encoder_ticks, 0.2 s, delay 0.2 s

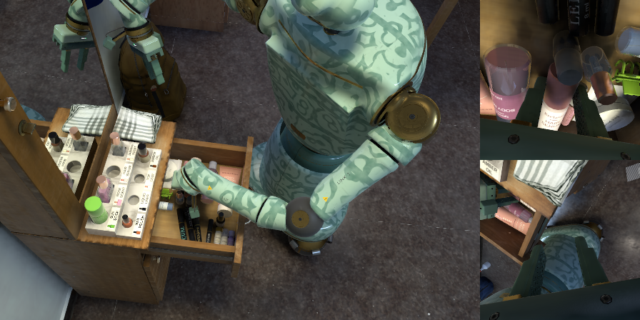R joints 8 72 21 126 139 -115 -105, 408 -346 256, 1 41 -91, -7 -91 -41, 36. L joints 73 1 -84 71 92 -83 -47, 476 -108 27, -16 -30 -94, 68 -73 12, 33. Torso joints 130. Base. Camera 801 358 1133, -39 -35 -85, -75 65 8
2134,2864,2291,3483,3627,739,857,36,2879,2056,1096,2860,3098,1105,1512,33,130,0,0,2048

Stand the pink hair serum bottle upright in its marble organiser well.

2134,2864,2291,3483,3626,739,857,36,2960,2100,1110,3006,3183,1016,1641,28,130,0,0,2048
